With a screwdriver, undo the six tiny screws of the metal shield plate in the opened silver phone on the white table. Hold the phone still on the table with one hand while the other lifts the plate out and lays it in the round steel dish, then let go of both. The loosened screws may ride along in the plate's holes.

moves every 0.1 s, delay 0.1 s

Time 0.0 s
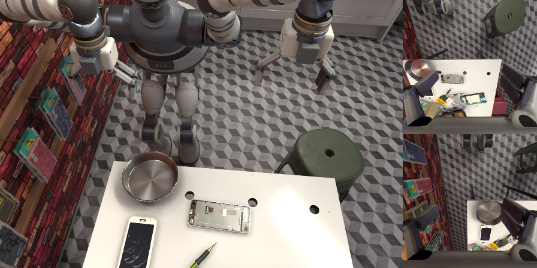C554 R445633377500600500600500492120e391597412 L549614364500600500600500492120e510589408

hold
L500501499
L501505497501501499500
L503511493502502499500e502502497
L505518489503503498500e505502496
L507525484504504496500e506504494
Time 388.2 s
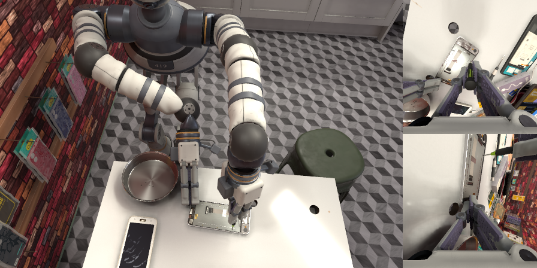C554 R495680328505555417503417445000e433626397 L522664313500599483553485416010e524613389

L500505499501444510500
L500505498501443509500
L500505498501444509500
L500505499501444509500
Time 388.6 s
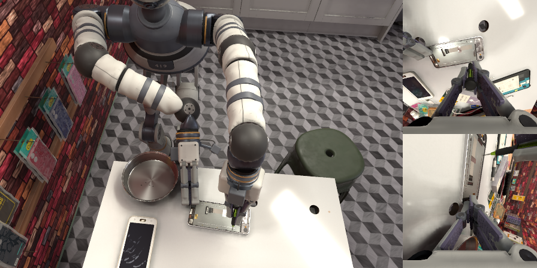C554 R495680328505555417503417445000e433626397 L522664312500599483597496478010e523613389

L501505499501444510500
L501505499501444509500
L501505499501444509500
L501505499501445509500
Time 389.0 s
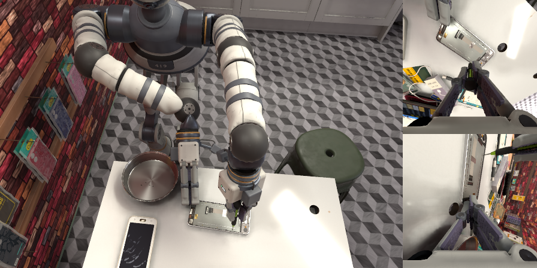C554 R495680328505555417503417445000e433626397 L522664312500599483584509553010e522614389

L501505499500443510500
L501505499500444509500
L501505499501444509500
L501505499501444510500
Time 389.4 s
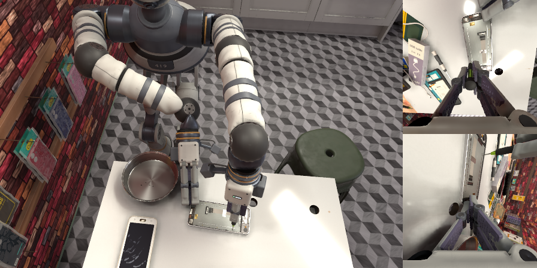C554 R495680328505555417503417445000e433626397 L522664312500598482521517596010e520614389

L501505499501444510500
L501505499501448509500
L500505499501466505500
hold
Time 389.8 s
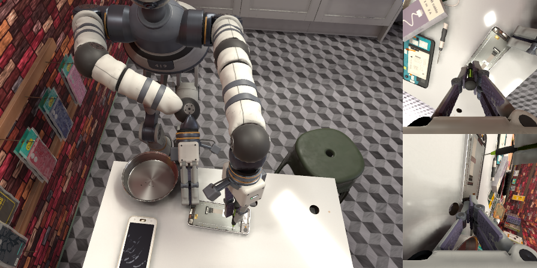C554 R495680328505555417503417445000e433626397 L523664312500599483449515585010e520615388

hold
L501505499500499501500
hold
hold
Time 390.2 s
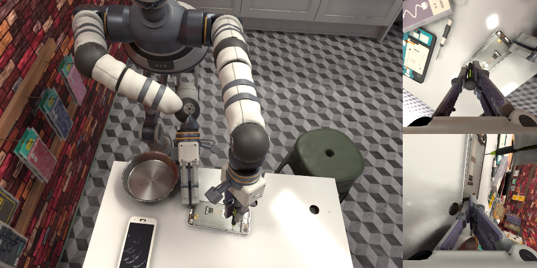C554 R495680328505555417503417445000e433626397 L523664312500598483444514582010e520615389

L500505499
hold
hold
hold
L500503499
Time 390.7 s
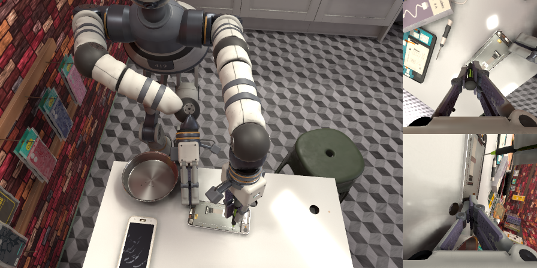C554 R495680328505555417503417445000e433626397 L523664312500598482444514582010e520614389

L500501499
L500501500
L500501502
L500501503
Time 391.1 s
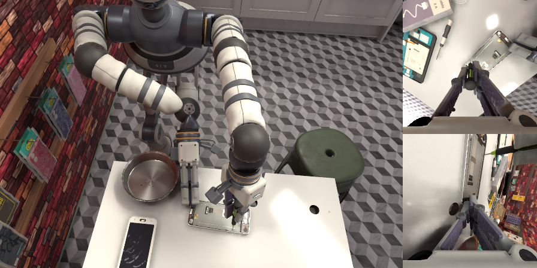C554 R495680328505555417503417445000e433626397 L523663312500599483444514582010e520614389

L500500503
L500497502
L500495502
L500496501
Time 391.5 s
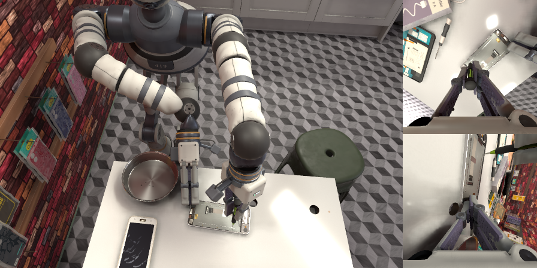C554 R495680328504555417504417445000e433626397 L523663313500598483444514582010e519611390

hold
hold
hold
L500502497500508498500
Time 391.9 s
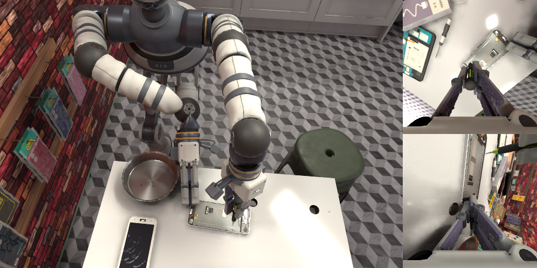C554 R495680328504555417504417445000e433626397 L523662314500599483444514582010e519611391

L500503495500514497500
R500503500 L500504495500511498500
L500503496
L500503498
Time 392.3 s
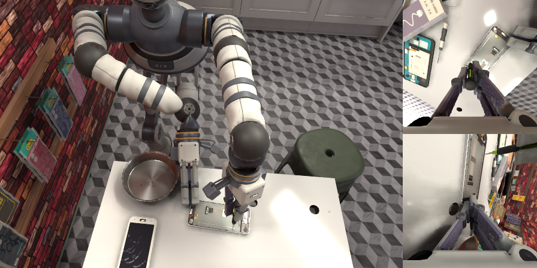C554 R495680328504556417504417445000e433626397 L523663312500599483456515588010e520614389

L500503499500500500500
L500504500
L500505500
R500504500
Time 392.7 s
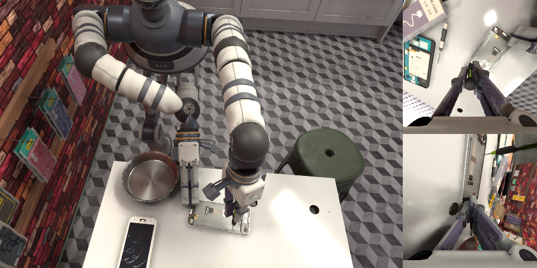C554 R495680328504556417504417445000e433626397 L523663312500598482456516588010e520615389

L500505499
hold
hold
L500505500501486503500
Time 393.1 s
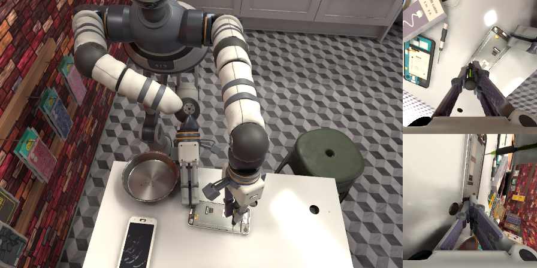C554 R495680328505555417503417445000e433626397 L523663312500598483456516588010e520615389

L500505500501471505500
L500505500501464506500
L500505500501464507500
L500505500501464507500
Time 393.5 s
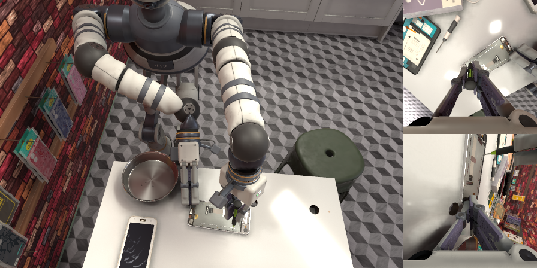C554 R495680328505555417503417445000e433626397 L523663312500598483425512566010e519615389

L502504500501465506500
L502504500501477503500
hold
hold
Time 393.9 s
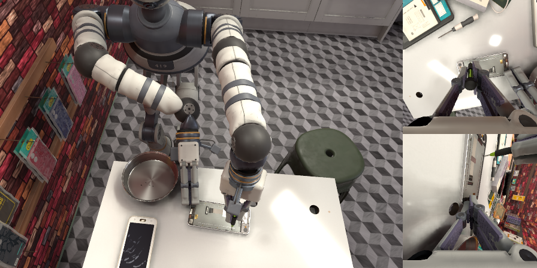C554 R495680328505555417503417445000e433626397 L522664312498599483406504533010e519615389

hold
L501503500
L501502500
L501501500
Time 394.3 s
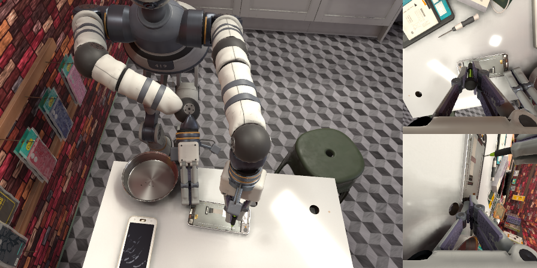C554 R495680328505555417503417445000e433626397 L522664312499599483405504532010e519615389

L501500499
hold
L501499500
R500503500 L500498500
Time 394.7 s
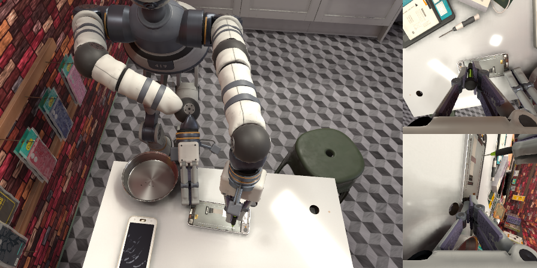C554 R495680328505555417504417445000e433626397 L523664312499599483405505532010e519616388

L500497500
hold
hold
R500504500
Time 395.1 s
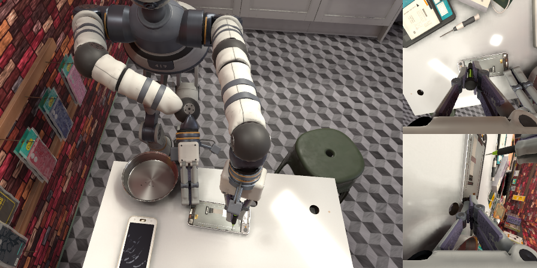C554 R495680328504556417504417444000e433626397 L523663312500599484405505532010e519615388

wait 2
L500498500500503499500
L500495502500508498500
L499493505500514498500
R500503500 L499493506500518497500
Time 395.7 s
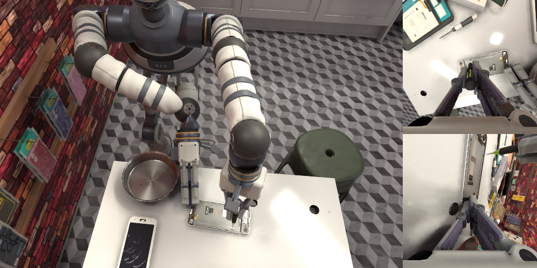C554 R495680328505555417504417445000e433626397 L523661313500599483408507539010e519614389

R500501500 L500495504500526495500
R500498501501500500524 L500498501500535494500
R500491502 L501500500500545493500
R500485502 L500500500500552491500
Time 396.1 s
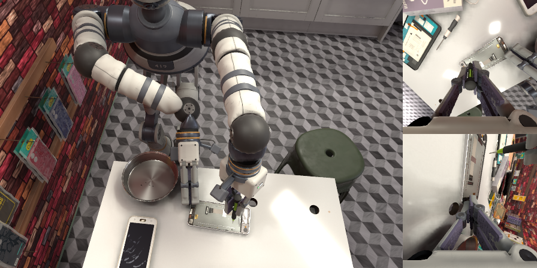C554 R495680328505556417503417444000e433626397 L522660314500599483433512573010e518610391

R500483503502499498500 L500500501500556490500
R499484503504499495500 L500500500500556490500
R497486504507498491500 L500500500500557491500
R496489505509497489500 L500500500500557491500
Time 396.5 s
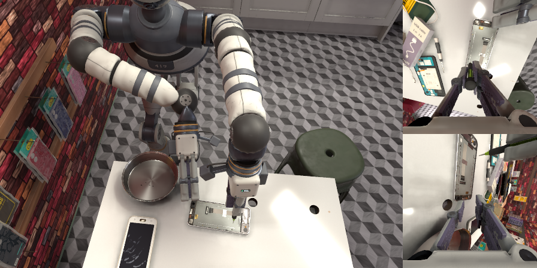C554 R495673329508559420500419441024e430622397 L522660314500599483507517598010e520609391

R495490505511497487500 L500500500500556490500
R495490505511497486500 L500500500500557490500
R495491506511496485500 L500500500500556490500
R496491506512496485500 L500501500500555491500
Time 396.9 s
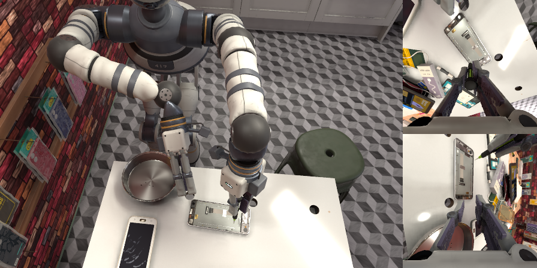C554 R493669332523567429489430430024e419620396 L522660314500599483578511562010e522609391

R495491506512496485500 L499500500500549492500
R495490506512496485500 L499500501500541493500
R495490506512496485500 L497499503501526498500
R496491506511496486500 L494496507502511503500
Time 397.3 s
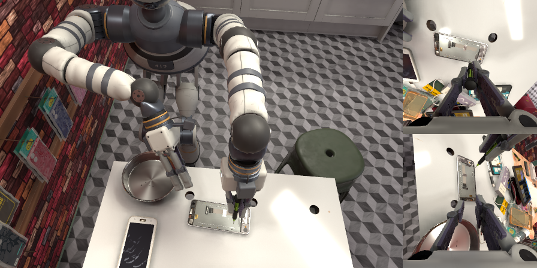C554 R491664334541571443480446418024e407622395 L522660315500599483600501502010e523609391

R495490506511496485500 L490494513504506509500
R495490506512497485500 L485491519505507513500
R495490505512497485500 L481489523507508516500
R495490505512496485500 L480488524507508517500
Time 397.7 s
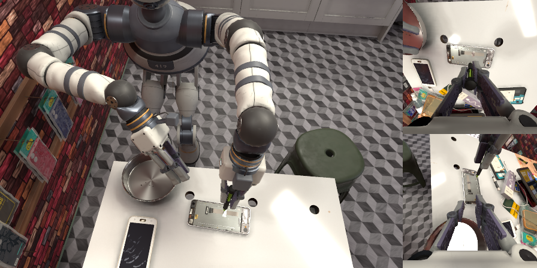C554 R489660337560568458474467409024e396628395 L516656321482598490598517490010e527604394

R495491506511496485500 L479488525508509518500
R495490506511496486500 L479488525508509518500
R495490506511496486500 L481488523507508517500
R495490505510497487500 L483489521506508515500
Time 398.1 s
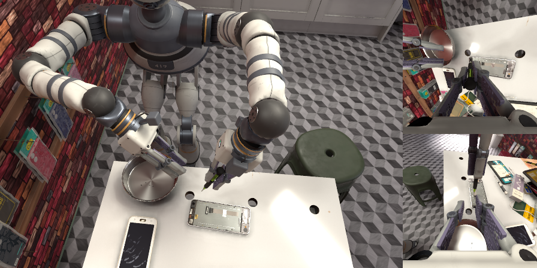C554 R487656339574561470474485405024e392633395 L509652330461592502591538483010e532602396

R497493504507498490500 L486492517505506512500
R498496502505498494500 L491495511504504508500
R499499501503499497500 L496498506
L498499502501501502500
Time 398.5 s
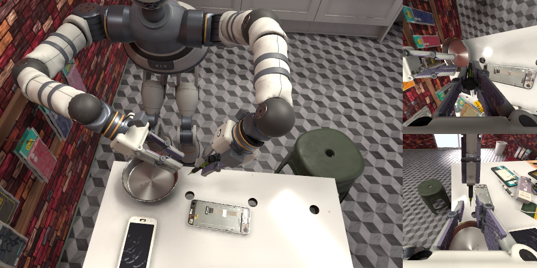C554 R486653341582554478476497403024e389638396 L504649336449585510583552478010e536601398

hold
hold
hold
R503501499
R506503499
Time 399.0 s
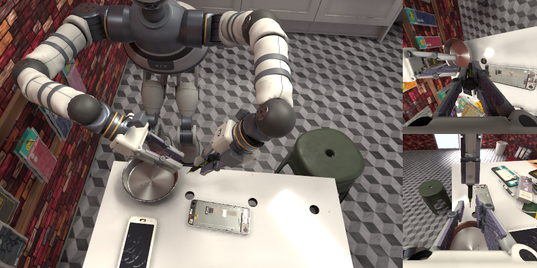C554 R486653341582553479476497403024e389639396 L504649336448585511582553478010e536602398

R510506497
R513508496
R514508496
R513508497
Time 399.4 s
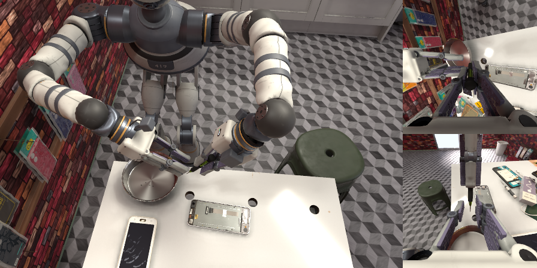C554 R490656339582554479476498403024e392639395 L504649336448585511582553478010e536602398

R510506498
R507504498
R504502498
R503502499
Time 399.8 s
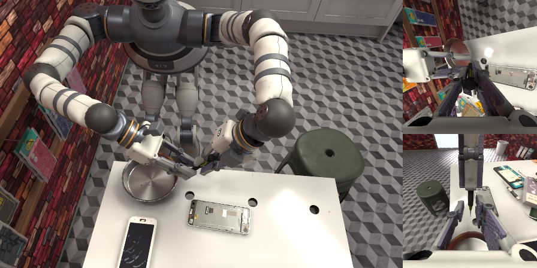C554 R494658339582554479476498403024e396640393 L504649336448585511582553478010e536602398

hold
hold
hold
R500500500500500500476
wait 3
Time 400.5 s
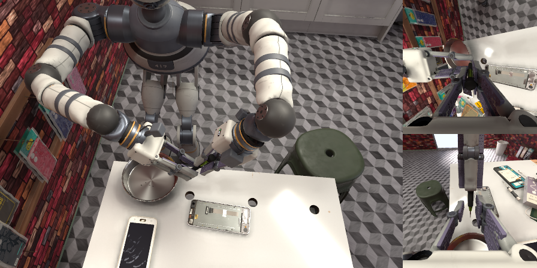C554 R495659338582554479476497403024e397641393 L504649336448585511582553478010e536602398

hold
hold
hold
hold
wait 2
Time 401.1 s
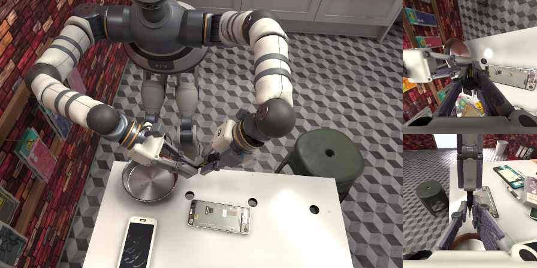C554 R495659338582554478476498403010e397641393 L504649336448585511582553478010e536602398

L500500499500500500519
hold
hold
hold
hold
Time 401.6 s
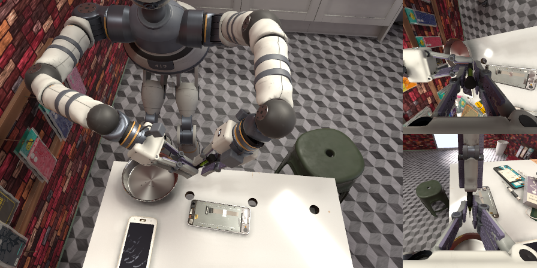C554 R495659338582554479476498403010e397641393 L504649336448585511582553478026e536602397

hold
L501499501
L502498500
R500500500504502499500 L503496499499499500500
R500500500510506497500 L502496498498499500500
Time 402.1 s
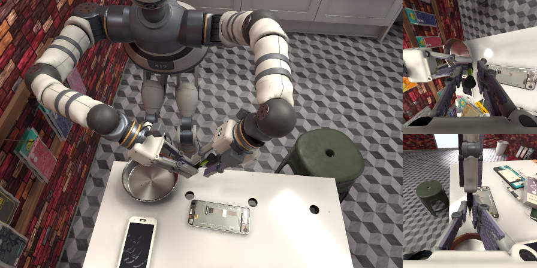C554 R495659338582554479476497403010e397641393 L504648336448585511582553478030e536602397

R500499500518512495500 L501497496496497501500
R499500500528519492500 L499500493492495502500
R500500500537524490500 L497502490489492503500
R500500500542527489500 L496507490488491503500e527491517
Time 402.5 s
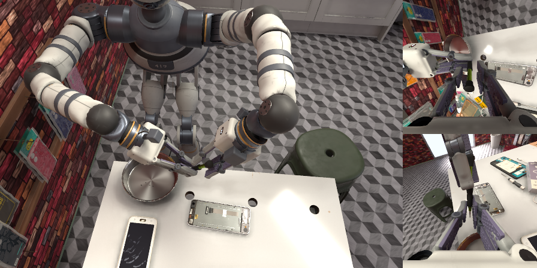C554 R495658338582553479462523410010e397640393 L504647334446584504582553478030e538599400

R500500500543527489500 L495508489486491503500e542503515
R500500500543527489500 L494506489485491504500e545509514
R500500500539525490500 L492505491485491504500e538510513
R499499499533522491500 L491508494486491504500e530509512
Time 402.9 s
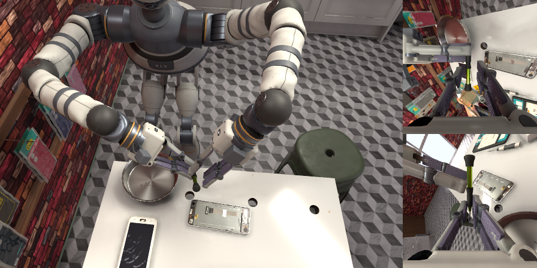C554 R495659338582553479443572460010e396637394 L502651330444581481582553479030e551599406

R499500500526517493500 L492509496489493504500e522509509
R500500500519512495500 L494507498492495503500e515507506
R500500500511507497500 L496504499495498501500
R500500500505503499500 L498502500
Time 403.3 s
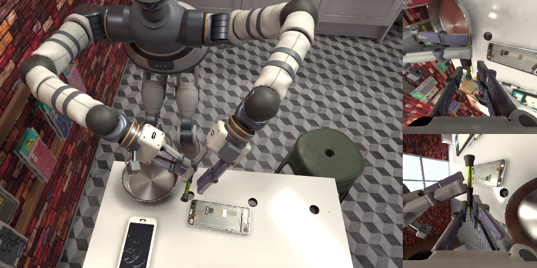C554 R495658338582553479447585505010e396634394 L499654328443574464582553479030e561602409

R500500500
hold
hold
L500501500
